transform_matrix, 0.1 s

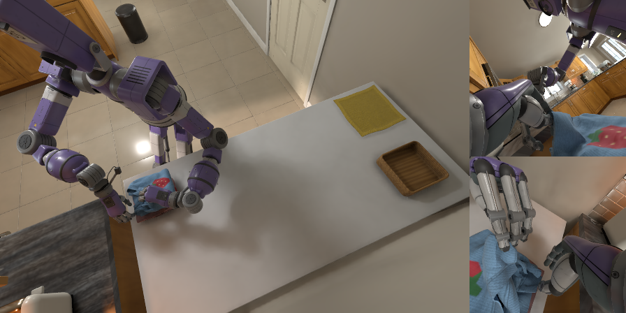R 429 142 908, -11 2 -99, 74 67 -7, 33, tips 15 23 124, 21 71 125, 4 71 125, -12 71 121. L 355 200 959, 15 -78 -61, -10 60 -79, 0, tips 13 -41 125, 20 -54 126, 4 -46 125, -13 -47 122. Base. Camera 487 727 1833, -41 -24 -88, -35 93 -9
right matrix: -0.669 0.736 -0.107 0.429 0.739 0.674 0.018 0.142 0.086 -0.067 -0.994 0.908; gripper: 0.033; thumb: 0.015 0.023 0.124; index: 0.021 0.071 0.125; middle: 0.004 0.071 0.125; ring: -0.012 0.071 0.121
left matrix: -0.984 -0.102 0.147 0.355 -0.178 0.602 -0.778 0.200 -0.009 -0.792 -0.611 0.959; gripper: 0.000; thumb: 0.013 -0.041 0.125; index: 0.020 -0.054 0.126; middle: 0.004 -0.046 0.125; ring: -0.013 -0.047 0.122
base: 0.000 0.000 0.000

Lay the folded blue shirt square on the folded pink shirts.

right matrix: -0.671 0.738 -0.071 0.438 0.738 0.674 0.033 0.132 0.072 -0.030 -0.997 0.915; gripper: 0.035; middle: 0.004 0.072 0.125; ring: -0.012 0.072 0.121
left matrix: -0.984 -0.102 0.147 0.355 -0.178 0.603 -0.778 0.200 -0.009 -0.791 -0.611 0.959; thumb: 0.017 -0.060 0.117; index: 0.020 -0.041 0.121; middle: 0.005 -0.042 0.123; ring: -0.013 -0.048 0.122
